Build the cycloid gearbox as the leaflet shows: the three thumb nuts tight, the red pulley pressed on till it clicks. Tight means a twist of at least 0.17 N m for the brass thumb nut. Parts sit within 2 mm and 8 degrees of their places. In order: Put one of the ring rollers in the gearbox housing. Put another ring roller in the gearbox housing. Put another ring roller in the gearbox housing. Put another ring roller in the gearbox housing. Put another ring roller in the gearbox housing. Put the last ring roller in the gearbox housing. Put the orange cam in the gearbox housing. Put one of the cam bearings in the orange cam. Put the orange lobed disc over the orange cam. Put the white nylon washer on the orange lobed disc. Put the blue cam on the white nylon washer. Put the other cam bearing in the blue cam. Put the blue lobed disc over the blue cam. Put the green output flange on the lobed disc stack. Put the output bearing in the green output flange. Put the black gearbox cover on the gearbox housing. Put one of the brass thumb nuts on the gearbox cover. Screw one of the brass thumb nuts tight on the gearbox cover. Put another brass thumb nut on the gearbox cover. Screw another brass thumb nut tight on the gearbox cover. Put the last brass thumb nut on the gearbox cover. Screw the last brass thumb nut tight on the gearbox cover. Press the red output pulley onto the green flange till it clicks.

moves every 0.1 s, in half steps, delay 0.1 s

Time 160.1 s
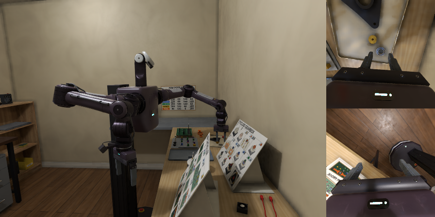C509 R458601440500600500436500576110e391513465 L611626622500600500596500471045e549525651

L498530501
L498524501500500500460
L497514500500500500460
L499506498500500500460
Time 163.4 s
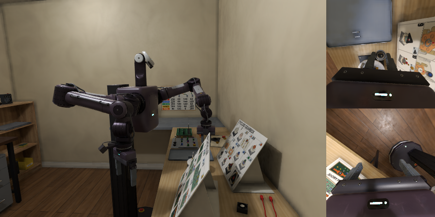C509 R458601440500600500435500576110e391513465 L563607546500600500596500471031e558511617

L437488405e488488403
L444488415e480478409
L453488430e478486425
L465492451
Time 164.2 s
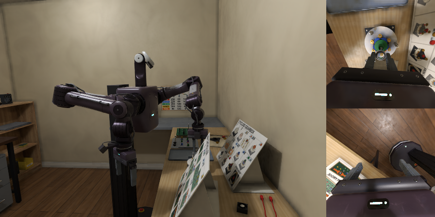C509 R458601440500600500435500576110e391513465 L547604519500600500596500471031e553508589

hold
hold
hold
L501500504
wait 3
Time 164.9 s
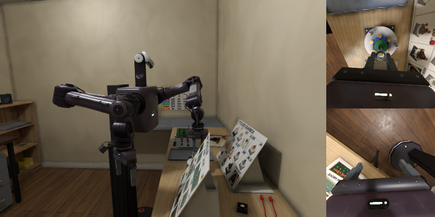C509 R458601440500600500436500576110e391513465 L547604519500600500596500471031e553509589

L501510512
L503520518
L503518515
L503512510
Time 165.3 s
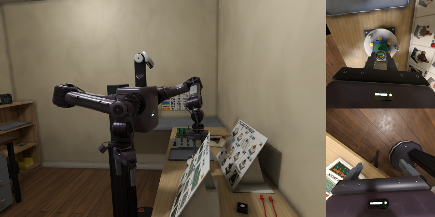C509 R458601440500600500436500576110e391513465 L548607521500600500596500471031e554510590

L501508504
L500508503
L498506501
L497506502
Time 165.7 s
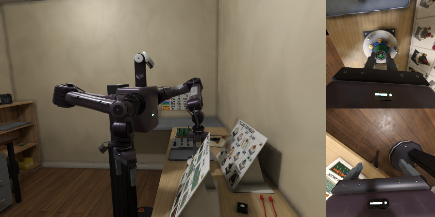C509 R458601440500600500435500576110e391513465 L548609522500600500596500471031e555511590

L498506504
L500508503
L500510503
L500512503
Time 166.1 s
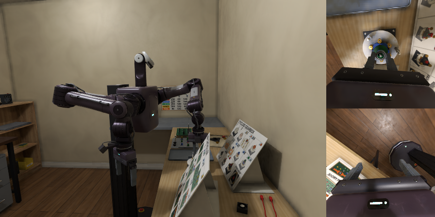C509 R458601440500600500436500576110e391513465 L548611522500600500596500471031e555512590

L500516503
L498520501
L497514502
hold
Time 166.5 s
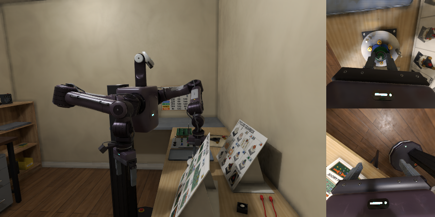C509 R458601440500600500436500576110e391513465 L548615522500600500596500471031e555515589

hold
L498498501500500500514
L498498501500500500511
hold
hold
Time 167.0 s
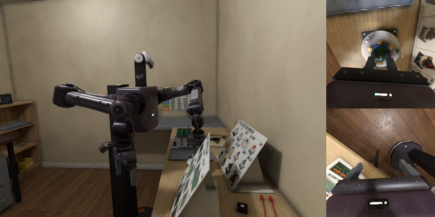C509 R458601440500600500436500576110e391513465 L548615522500600500596500471031e555515589

hold
hold
L500486503
L500464503
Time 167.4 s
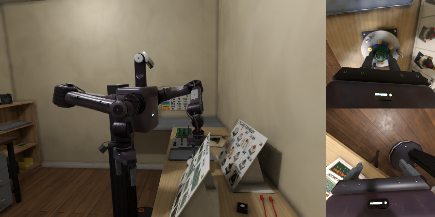C509 R458601440500600500436500576110e391513465 L548615522500600500596500471042e555515589

L501436509500500500518e492458513
L506410518e489442525
L517422542500496500500e489438547
L535468581500492500500e500460573
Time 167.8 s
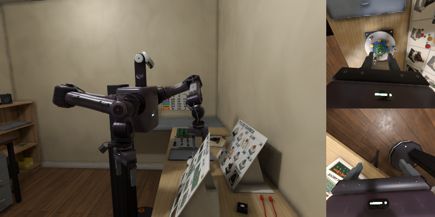C509 R458601440500600500435500576110e391513465 L549599524500600500596500471042e554506593

L545504605500490500500e510490593
L550518612500490500500e511506598
L550520612500490500500e503510594
L548520608500490500500e498518597
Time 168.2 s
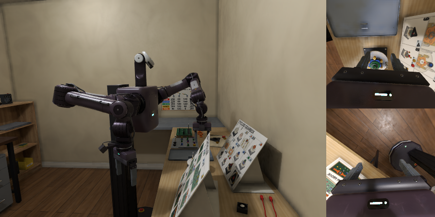C509 R458600440500600500435500576110e391513465 L559600547500600500598500478060e555502613

L548520608500490500500
L549520610500488500500
L550520612502488499500
L550520612502490499500
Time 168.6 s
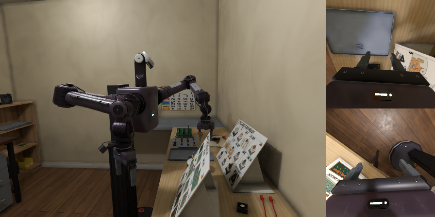C509 R458601440500600500436500576110e391513465 L570605571500600499599500487060e552506635

L549520610500490500500e471514570
L549520610500490500500
L548518608502490499500
L548520608502490499500
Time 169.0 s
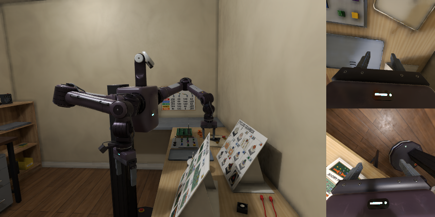C509 R458601440500600500436500576110e391513465 L581610595500600499600500494060e546510652

L550520609500490500500e471536550
L549520610500490500500e474538543
L549520610502490499500
L549520607502490499500
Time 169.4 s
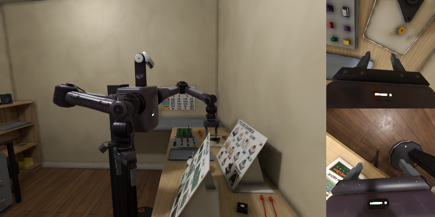C509 R458600440500600500435500576110e391513465 L592614619500600499600500502060e539518663

L548520608500490500500e492524513
L548520608500490500500e497522507
L546518602502490499500e504522499
L541514589502492499500e511520492
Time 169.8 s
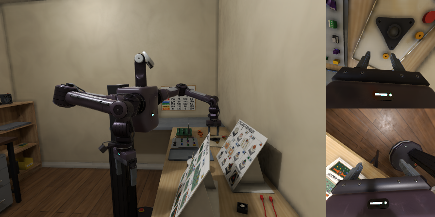C509 R458600440500600500435500576110e392513465 L602619643500600499600501510060e537522666

L531512568502492499500e514512488
L521508547
L511502526
hold
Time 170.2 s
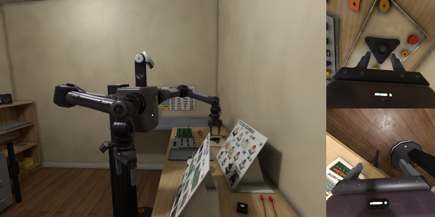C509 R458600440500600500435500576110e391513465 L608622657500600500599500514060e539525664

L498498501
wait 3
L499498498
L498498497
hold
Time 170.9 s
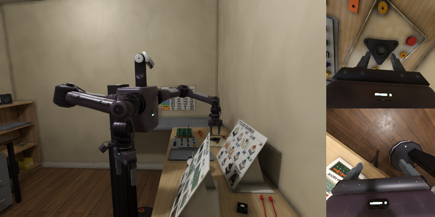C509 R458600440500600500436500576110e391513465 L609622658500600500599500514060e540526663

hold
hold
L499512498
L499524498
L500530500e508520494
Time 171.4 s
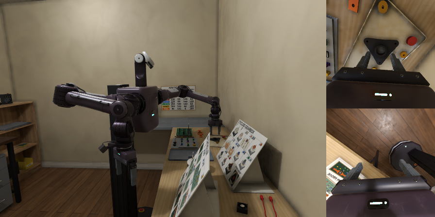C509 R458600440500600500435500576110e391513465 L609623657500600500599500514060e540526663

L500530500499498498500e504522499
L496528501
L497520502500500500460
L500510500500500500460
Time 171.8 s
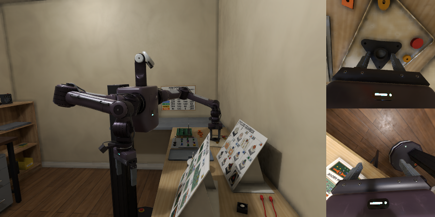C509 R458601440500600500436500576110e392513465 L609630657500600500599500515060e541530663

L499504498500500500460
hold
L497498500500500500460
L497498500500500500490
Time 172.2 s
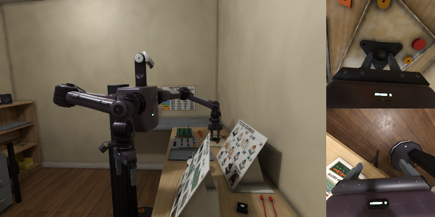C509 R458600440500600500436500576110e391513465 L609631657500600500599500515043e541531662

L498498501500500500490
L498498501500500500490
hold
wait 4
L497478500
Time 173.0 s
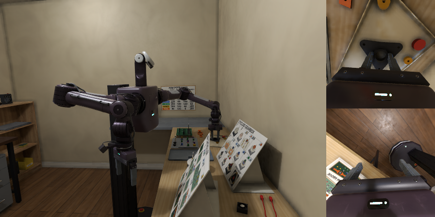C509 R458600440500600500436500576110e391513465 L609631657500600500599500515042e541531662

L498454497
L491428487500502500500
L482414471500506500500
L470430440500510500500
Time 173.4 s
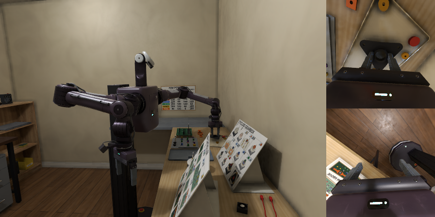C509 R458600440500600500436500576110e391513465 L608622656500600500599500514042e539527664

L457456412500514500500
L451472400500516500500e492488506
L450474398500516500500e500486497
L450474398500516503500e507488493
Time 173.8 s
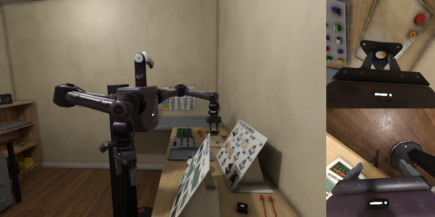C509 R458600440500600500436500576110e392513465 L601611639501600500600499504042e535524668

L450474398498516501500e514480482
L450476398498516501500e518474477
L450476398500516500500e524472468
L450478398500516500500e527462461
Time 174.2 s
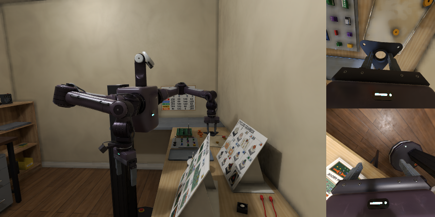C509 R458601440500600500435500576110e392513465 L590606617501600500600499492042e537520665

L450480398498516501500e531468454
L450482398498516501500e533476447
L450488398498518501500e535476438
L450492398498518501500e534468427
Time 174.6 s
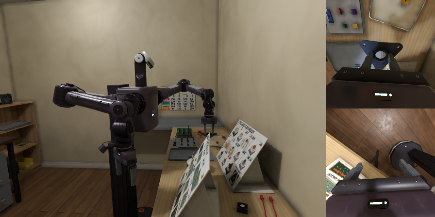C509 R458601440500600500435500576110e392513465 L578601591501600500598499478042e546511651

L450494398500516500500e532468421
L448498399500516500500e531480416
L450500398498516501500e529490413
L451500400498516501500e524494409
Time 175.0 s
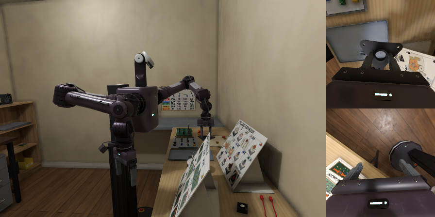C509 R458601440500600500435500576110e391513465 L569600571500600500594500467042e551507638

L451498400500518500500e519496406
L450498398499518498500e513500400
L450498398497516500500e505500401
L449498401498516501500e497500399
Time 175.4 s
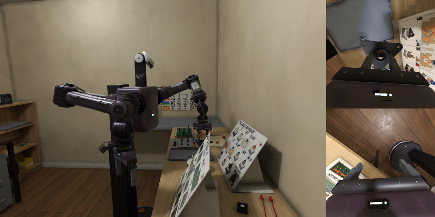C509 R458601440500600500435500576110e391513465 L559600547500600500589500455042e556506617

L452498404500516500500e490502399
L456500414499514498500e485504410
L463498428497512500500e482504427
L474498450498510501500
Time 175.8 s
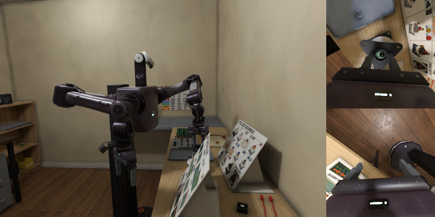C509 R458601439500600500436500576110e391513465 L549601526501600501583500445042e554506595

L484498470
L491498487
hold
L500498503499502498500
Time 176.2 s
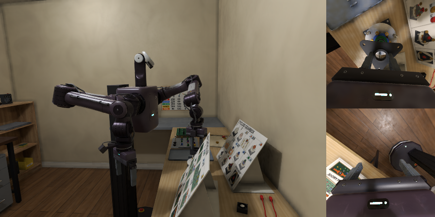C509 R458601440500600500436500576110e391513465 L545600517500600500581500441042e552506587

hold
L501500504500500500500
L508510514
L515520524
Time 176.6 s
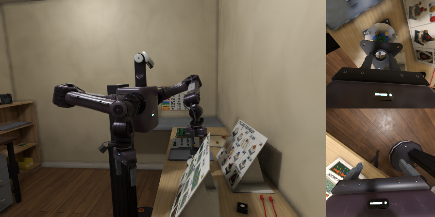C509 R458601440500600500436500576110e391513465 L545600517500600500581500441042e552506587

L515522524
L510518517
L505512511
L502510506
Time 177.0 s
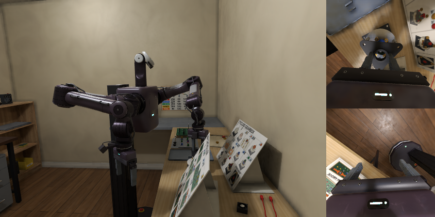C509 R458601440500600500435500576110e391513465 L548605521500600500581500441042e554508591

L500510503
L498510501
L498508501
L500508503
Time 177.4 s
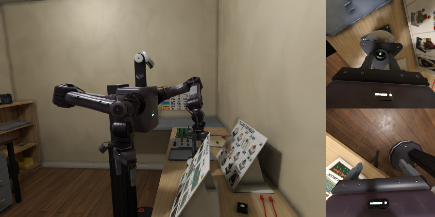C509 R458601440500600500436500576110e391513465 L548608522500600500581500441042e554510590

hold
hold
hold
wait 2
L499498506
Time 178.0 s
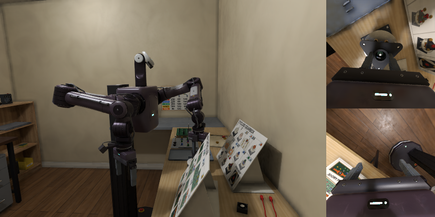C509 R458601440500600500435500576110e391513465 L548609522500600500581500441042e554511590

hold
hold
L499508506
L499516506
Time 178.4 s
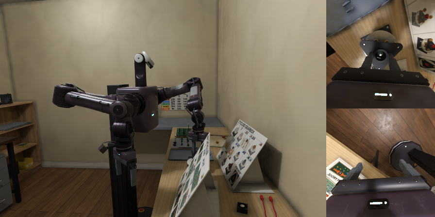C509 R458601440500600500436500576110e391513465 L548609522500600500581500441042e555511591

L501518504
L501516504
hold
hold
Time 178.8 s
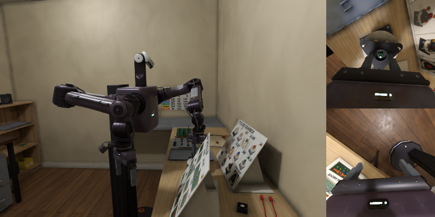C509 R458601440500600500436500576110e391513465 L548612522500600500581500441043e555513590

hold
L501502504507500495500
L503500505509498491500
L503500505507500493500
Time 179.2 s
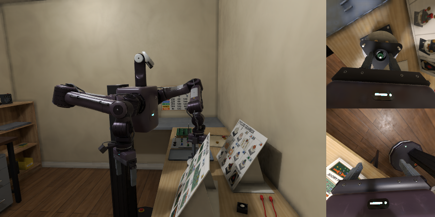C509 R458601440500600500436500576110e391513465 L548612522501600501581500441043e555513589

L503500505
L503496505
L501492504
L501492504
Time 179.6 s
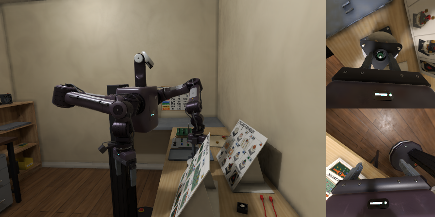C509 R458601440500600500436500576110e391513465 L548612522503600504581500441042e554512587

L501492504
hold
hold
hold
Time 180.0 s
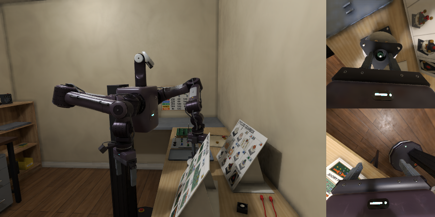C509 R458601440500600500435500576110e391513465 L548611522504600504581500441042e553511587

L501502504
L499506506
L499510506
L499508506
L499504506
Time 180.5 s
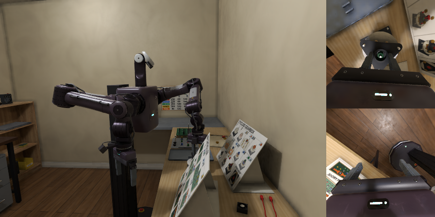C509 R458601440500600500436500576110e391513465 L548612522504600504581499441042e554512587

hold
hold
L501498504e494492492
L501492504
L501490504
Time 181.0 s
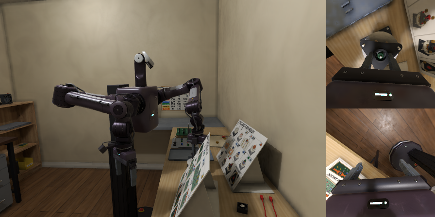C509 R458601440500600500436500576110e391513465 L548612522504600504581499441042e553511587

L501492504
hold
hold
hold
L501502504502500499500
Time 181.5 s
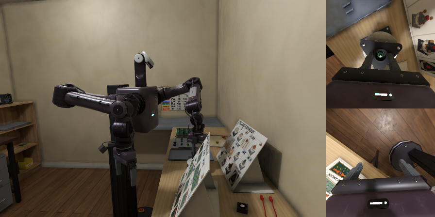C509 R458601440500600500436500576110e391513465 L548611522504600504581499441042e553510587

L499506506503500498500
L499508506
L501508504
hold
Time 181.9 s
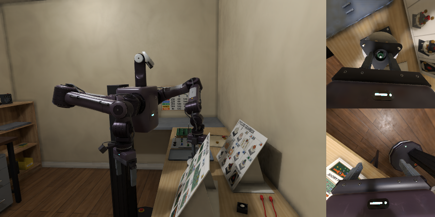C509 R458601440500600500436500576110e391513465 L548612522504600505581500441042e553511585

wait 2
L501502504
L501504504500500500514
L501502504500500500511
hold
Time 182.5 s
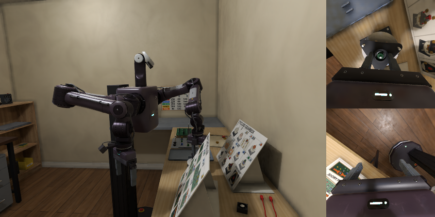C509 R458601440500600500436500576110e391513465 L548613522504600505581500441042e553512585

hold
hold
hold
L498496501
